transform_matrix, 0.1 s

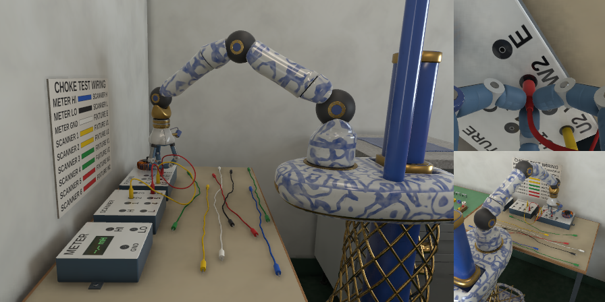R 601 -185 883, 0 -1 -100, -44 90 -1, 7, tips 0 -12 132, 11 6 132, -9 5 132. Base. Camera 413 1010 1210, -3 -98 -21, -100 3 3
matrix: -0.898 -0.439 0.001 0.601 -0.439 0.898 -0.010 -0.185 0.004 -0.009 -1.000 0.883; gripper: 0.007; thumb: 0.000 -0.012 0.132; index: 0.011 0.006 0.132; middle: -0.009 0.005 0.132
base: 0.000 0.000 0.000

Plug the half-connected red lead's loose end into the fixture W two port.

matrix: -0.898 -0.439 0.001 0.601 -0.439 0.898 -0.010 -0.185 0.004 -0.009 -1.000 0.879; gripper: 0.000; thumb: 0.000 -0.005 0.127; index: 0.002 0.000 0.125; middle: 0.000 0.000 0.125
